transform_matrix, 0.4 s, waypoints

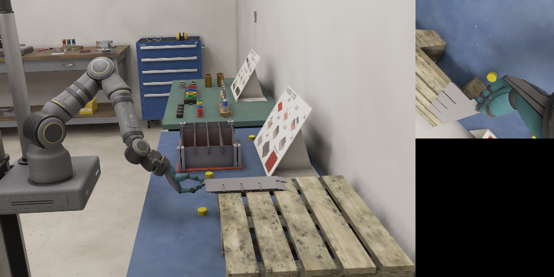R 538 -82 886, 100 -2 0, 0 0 -100, 0, tips 13 33 105, 20 45 105, 6 45 105. Base. Camera 524 -1313 1444, 3 95 -32, 100 -5 -3
matrix: -0.015 0.000 1.000 0.538 -1.000 -0.002 -0.015 -0.082 0.002 -1.000 0.000 0.886; gripper: 0.000; thumb: 0.013 0.033 0.105; index: 0.020 0.045 0.105; middle: 0.006 0.045 0.105
base: 0.000 0.000 0.000

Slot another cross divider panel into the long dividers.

matrix: -0.014 0.001 1.000 0.531 -1.000 -0.002 -0.014 -0.082 0.002 -1.000 0.001 0.887; thumb: 0.013 0.032 0.104; index: 0.020 0.045 0.106; middle: 0.005 0.046 0.105
